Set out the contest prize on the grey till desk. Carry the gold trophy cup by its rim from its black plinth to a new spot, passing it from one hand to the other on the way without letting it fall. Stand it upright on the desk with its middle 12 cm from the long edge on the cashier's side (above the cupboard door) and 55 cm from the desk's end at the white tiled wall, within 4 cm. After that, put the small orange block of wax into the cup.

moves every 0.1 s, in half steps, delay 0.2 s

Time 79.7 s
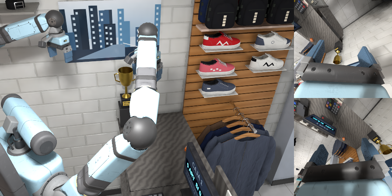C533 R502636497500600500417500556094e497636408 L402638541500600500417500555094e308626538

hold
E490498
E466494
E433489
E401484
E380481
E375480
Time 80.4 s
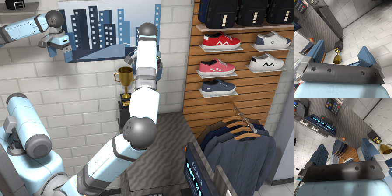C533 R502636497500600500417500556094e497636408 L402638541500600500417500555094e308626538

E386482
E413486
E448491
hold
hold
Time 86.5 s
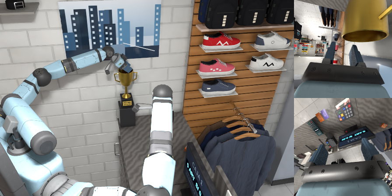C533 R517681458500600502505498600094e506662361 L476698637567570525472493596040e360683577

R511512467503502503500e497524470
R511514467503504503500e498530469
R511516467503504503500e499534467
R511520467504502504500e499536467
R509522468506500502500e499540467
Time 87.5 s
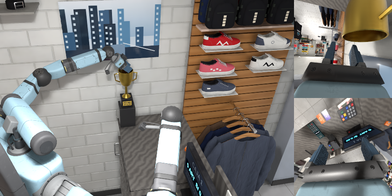C533 R522691441494599511508490599094e507683344 L476698637567570525472493596040e360683577

R495534490506494505500e512556489
R494534495504492504500e514554493
R492534501504490504500e517554502
R488532508504488504500e520552507
R487530512503486503500e522550511
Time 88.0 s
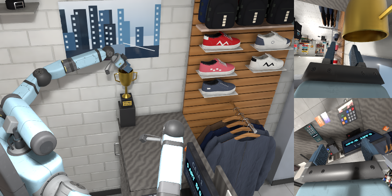C533 R521701438489598516501484599094e510698342 L476698637567570525472493596040e360683577

R483528517503486500500e524546518
R480526520504484498500e525548522
R477522523504482498500e526540528
R475520526503482497500e526532531
R472516529503482497500e528526535
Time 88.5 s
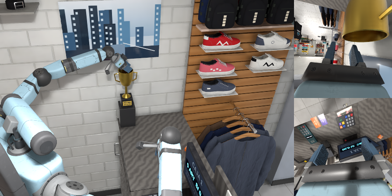C533 R516708443486597518488480597094e517711347 L476698637566570525472493596040e360683577

R471514530501482496500
R471510530501480493500
R471508530501480493500e525512541
R471504530499482492500e522502541 Le500496500
R474502530501482490500e520496541
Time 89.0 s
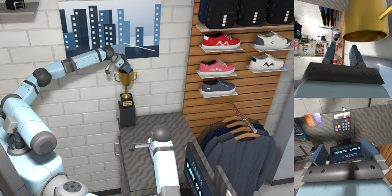C533 R508712451488598517470480593094e524717358 L476698637566570525472493596040e360683577

R472500534501478487500e521492545
R480500535501480487500e520486544 Le500496500
R488500535501482487500e515486540
R494498534502484486500e514482536
R498496536503484487500e509476535
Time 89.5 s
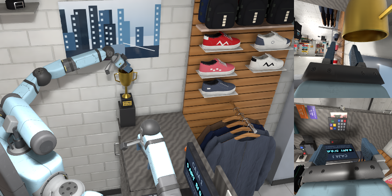C533 R502713460496599516452484586094e530714369 L476699637566570525472493596040e360683577

R498496536502484489500e509476532
R501494535502486486500e509476529
R505494534502486486500e506474527
R506496529501488487500e504478525
R506496527501490487500e504480522
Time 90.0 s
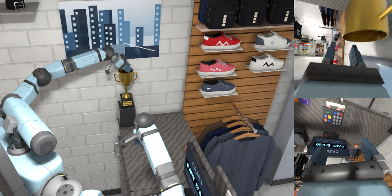C533 R502711471507598517436491577094e532708378 L476698637567570525472493596040e360683577

R506494524501490490500e502480515
R506494521501490490500e501480514
R504496517501494490500e501484511
R502498513501496493500e499486510
R503498508500496494500e500490503
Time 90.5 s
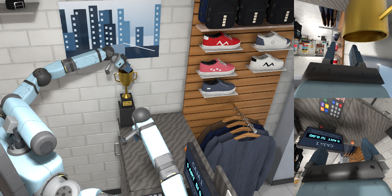C533 R504710477516597518429498571094e533702383 L476698637567570525472493596040e360683577

R503498505500496497500
R502498504
hold
hold
L500500500500502500500
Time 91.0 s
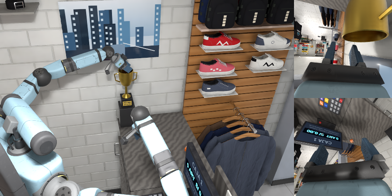C533 R504709478518597519428500569094e533701384 L476698637566570525472493596040e360683577

L497500497500510500500
L493504493500522500500
L485508492500536500500
L483512493500544500500
L486528495500534500500
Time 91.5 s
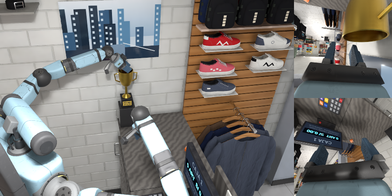C533 R504710478518597519428500569094e533701384 L475699636569571517484493598040e358686579

L493544499500520500500
L497544500500510500500
L500534503500504500460
L500520503
L500506500
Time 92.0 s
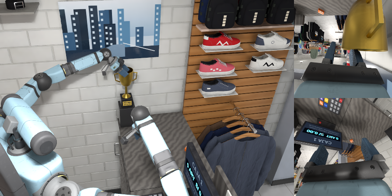C533 R504710478518597519428500569094e533701384 L473709635571570500507492599037e357694582

hold
L500496500
L500484500
L499468499e507478493
L500458497
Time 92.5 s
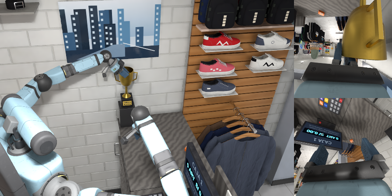C533 R504710479518597519428500569094e533701384 L473709636571571500507493600011e357694582

L498456496
L497472497
hold
hold
hold
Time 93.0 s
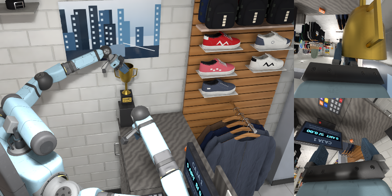C533 R505710478518597519428500569094e533701384 L473702635571571500507493600011e359691580

hold
hold
L500492497
L500492497
hold
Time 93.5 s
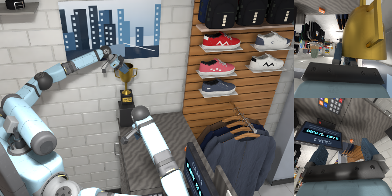C533 R505710479518597519428500569094e533701384 L473702635571571500507493600011e359691580

L497494497
hold
hold
R501498511499498501460 L500494482503508500500
R503498527497496503460 L503494460503518500500
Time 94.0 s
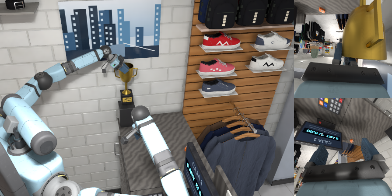C533 R505710479518597519428500569094e533701384 L473702635571571500507493600011e359690580

R507496543499494504460 L505494437503530500500
R509496559498492506469 L506496420503540500500
R512494574495492509500 L508496400501548499500e495506506
R514494584495490512500 L510502386500556500500e503506500
R514494590495488512500 L508510382501560501500e513512498
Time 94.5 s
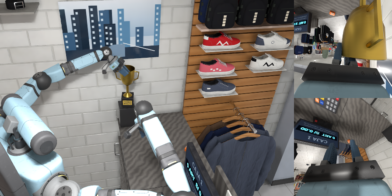C533 R507708493511598516424498565036e535697397 L474701616568570479537493593011e356692582

R513494591496488510500 L507514381503560500500e518518497
R506498593496488510500 L507522383501558499500e522522496
R499504595495488509500 L506530385500558500500e529526491
R492510594495488509500 L504540389501556501500e536526489
R482516590495490509500 L505546395503554500500e533526487
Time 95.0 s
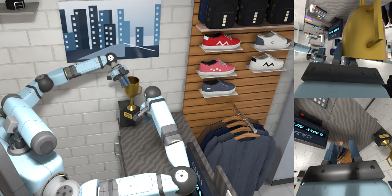C533 R510708516499599512418492557036e534693421 L476706587549571448577493563011e362697581

R473522585496492507500 L504552399501552499500e536530486
R467528580498492506500 L504554405501548499500e536532484
R466526566497494503500 L504552420500542500500e537532482
R469524550499494501500 L502544438500534500500e530528484
R475516534500496503500 L500532455501524499500e521518489
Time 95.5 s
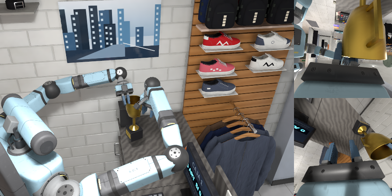C533 R504714540491599507414489550036e529693444 L477721560518571432598494519011e372706576

R481512521 L498522469501516499500e509508492
R489504512 L500506484
L501498496
hold
L499496501500500497500
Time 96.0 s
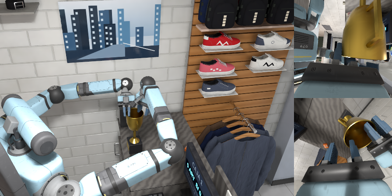C533 R499718547489599506413488548036e527695450 L477728550506571430600494503011e375709574

L499496501
hold
L500496500500500497500
hold
hold
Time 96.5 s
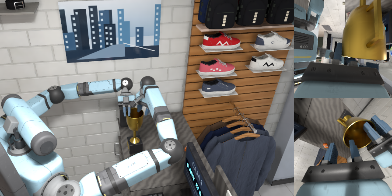C533 R499717547489599506413488548036e527695450 L477728551506571430600494502011e375709574

L497496500500500497500
hold
R499498499
hold
R499508499
R494526500e503506500
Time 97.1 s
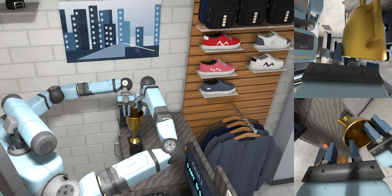C533 R499717547489599506413488548036e527695450 L477728551506571429600493502011e375709575

R492538503e503512503
R492542503e503514503
R492542503 L500496500
R495534503
R496522502
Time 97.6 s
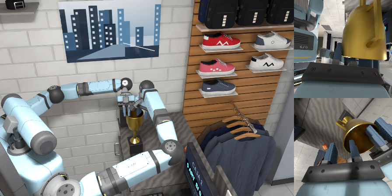C533 R498727548489599506413488548036e528698450 L477728551506571429600493503011e375709575

hold
hold
R499498499500500500464
hold
hold
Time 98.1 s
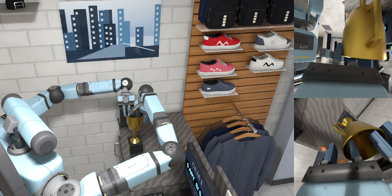C533 R497730549489599506413488548033e528699450 L477728550506571429600493502011e375709575

hold
hold
hold
L499500501499502499523
hold
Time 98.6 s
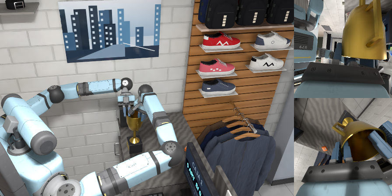C533 R497730549490599505413489549008e528699451 L477728550506571430600494503011e375708574

hold
R499494499 L497500500499500499500
L499498499
L496480499
L492460501
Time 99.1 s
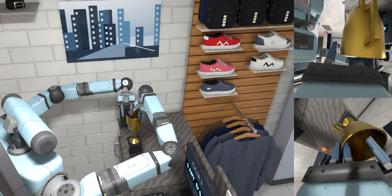C533 R497731548490599505413489548008e528699450 L477728551506570429600494503034e375709574

L474446514
R500494497 L457442534e466472518
R506502490500502500500 L436460561e442478529
R514510478500506500500 L421482580e430494537
R526520464500512500500 L420492584e434504535
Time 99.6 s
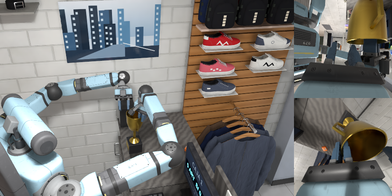C533 R498731548490599505413489548008e529700449 L470716556507571430600493503034e367703579

R535526451500516500500 L430494574e444502528
R543532439499518501500 L448496553e457500518
R548536433499520501500 L465496533
R546534439499518499500 L483498517
R537528450499514499500
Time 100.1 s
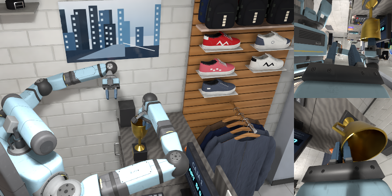C533 R508740534494600506422491562008e534704434 L451714576507570429600493503034e353703586

R525518463499512501500
R517510475500508503500 L499500499
R508502488501504501500
R501498496
hold
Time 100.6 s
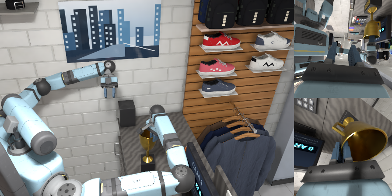C533 R515747524495600504428493569008e536707424 L451714577506570429600494503034e353704586

hold
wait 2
R499492501 L497500500
R499490501
L499500501
hold
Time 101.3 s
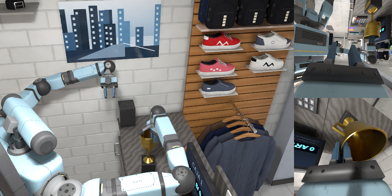C533 R515746524495600504428494569008e536707424 L451714577506570429600494503034e353704586

L499500499
hold
R497500500
R497512500
R499522501503500503500
R500520500e501506496
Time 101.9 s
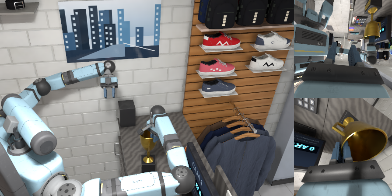C533 R515748524496600505428493569008e537708424 L451715577506570429600494503034e353704586

R499510499e500496497
R499500499e500496497
R499498499500500500528e500500500
hold
hold
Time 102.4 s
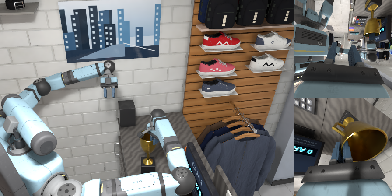C533 R515751525495600505428493569008e537708424 L450715577506570429600493503034e353704586

R499500499
hold
hold
R500494500
R501478499
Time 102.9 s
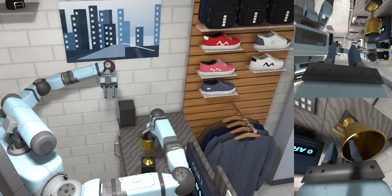C533 R515751524495600505428493569036e537708424 L450715577506570429600493503034e353704586

R503460497
R504446496
R516452509501502499539
R543480536504506496500
R569508558505510494500
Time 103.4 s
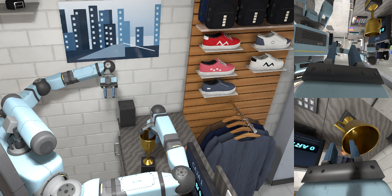C533 R516741524495600506428492569036e536705424 L450714577506570429600493503034e353704586

R584520571505512491500e490502550
R590526579506512487500e487500558
R590528579509510484500e484504563
R588536578510510482500
R585546575510508480500
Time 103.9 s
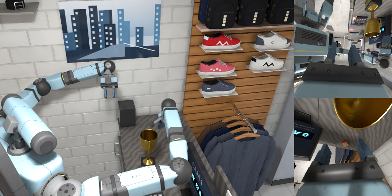C533 R536744541504599511434494575075e533705438 L451715577506571429600494503034e353704586

R581560571511506478500
R573570565511502475500
R560576556510498474500
R544580544510494474500
R529584531511492475500
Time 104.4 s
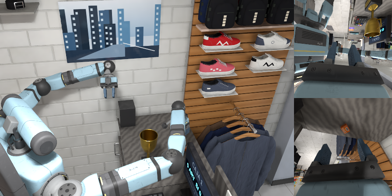C533 R560762562526595519438501578075e528713455 L450715577506571429600494503034e353704586

R517586520511490475500
R509588514510488477500
R502586510509486478500
R502582510506488484500
R512570513505492491500
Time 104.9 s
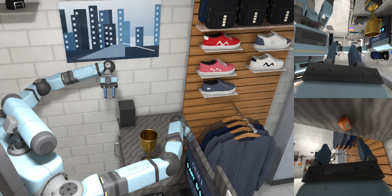C533 R565783567542586529432508573075e527724457 L450714577506571429600493503034e353704586

R519558514
R519542514
R513528512
hold
hold
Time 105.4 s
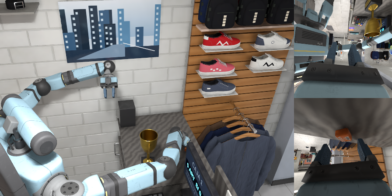C533 R569799571545583534429510570075e523732463 L451715577506570429600494503034e353704586

R500498500
hold
R503506503499498499500
R506514508499496499500
R509524514500496500500
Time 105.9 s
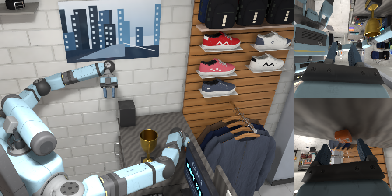C533 R570800571545583534429511569075e523733463 L450714577506570429600493503034e353704586

R514528518500496500500
R515530516499496499500
R513524512
R507516507
R502508504
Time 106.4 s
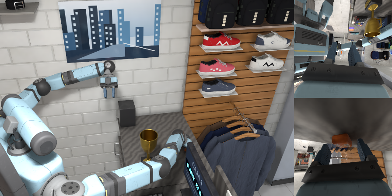C533 R573806575545583534426512567075e517739470 L451715577506570429600494503034e353704586

hold
hold
R501500499500500500460
R501500499500500500460
R500500500500500500460
R500500500500500500460
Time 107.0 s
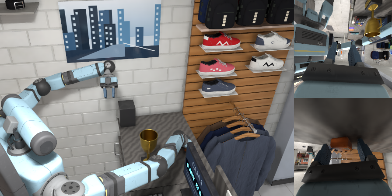C533 R573808575545583535426512567075e516740471 L450715577506570429600493503034e353704586

R500500500500500500460
R500500500500500500490
R499492499500500500490
R494474495501500499490
R491460492
